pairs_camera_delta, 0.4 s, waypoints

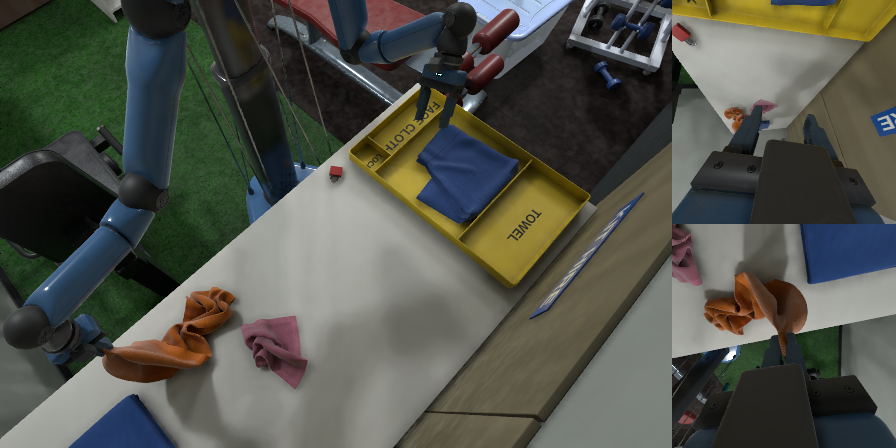R -523 275 930, 6 42 90, -74 63 -24, 11. L 239 -262 1035, -16 87 47, 72 43 -54, 60. Base. Camera 1206, -4 -41 -91

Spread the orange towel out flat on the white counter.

R: position x=+8 y=-25 z=-46 rotation rx=-9.4 ry=-4.2 rz=+0.6 grip=-5 | L: position x=+0 y=-1 z=+0 rotation rx=+0.0 ry=+0.0 rz=+0.0 | base forward=+0 left=+0 turn_left=+0.0
